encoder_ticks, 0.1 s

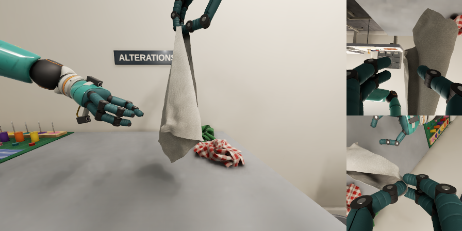R joints 111 64 -52 106 100 -69 13, 513 -21 1170, 35 60 -72, 36 63 69, 0, tips 0 -6 142, 12 6 145, -12 4 145. L joints 98 76 -91 99 -10 51 -8, 475 100 964, -13 -90 -41, 99 -14 0, 39, tips 0 29 145, 12 -28 146, -12 -28 146. Torso joints 430. Base. Head 0 12. Camera 196 0 1019, 98 0 -20, 0 -100 0
3312,2776,1460,3253,3190,1259,2193,0,0,-6,142,12,6,145,-12,4,145,3165,2918,1008,3171,1931,2627,1958,39,0,29,145,12,-28,146,-12,-28,146,430,0,0,2048,2048,2180

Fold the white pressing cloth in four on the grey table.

3311,2776,1461,3253,3190,1260,2192,0,0,13,131,12,-10,137,-12,-11,136,3179,2884,1012,3186,1922,2581,1987,23,0,16,142,12,-18,144,-12,-18,144,430,0,0,2048,2048,2180
